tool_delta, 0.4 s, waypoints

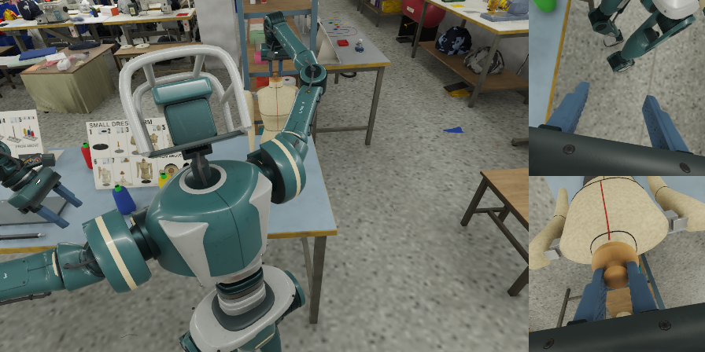R 19 481 1241, -2 97 24, -100 -1 -2, 24. L -528 551 559, 45 89 0, -1 1 -100, 62. Base. Camera 906, -3 63 77, 100 5 0

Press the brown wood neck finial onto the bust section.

R500499498500500500518 L500500500
